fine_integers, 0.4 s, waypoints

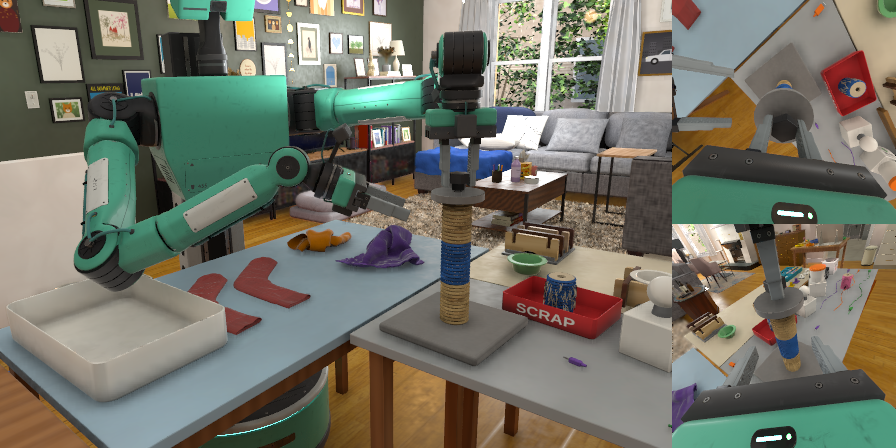R 662 133 883, 49 79 -38, 85 -53 0, 79. L 717 218 931, 0 0 -100, 48 88 0, 34. Base. Camera 1381 -404 1098, -84 47 -26, 50 87 -3
66217,13250,88270,-19539,-10840,-13108,7889,71680,21839,93133,-7840,-30411,-14,3419,0,0,0

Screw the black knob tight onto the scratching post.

66206,13219,88281,-19531,-10836,-13123,7889,71598,21702,92914,-6281,-30725,-73,4523,0,0,-3
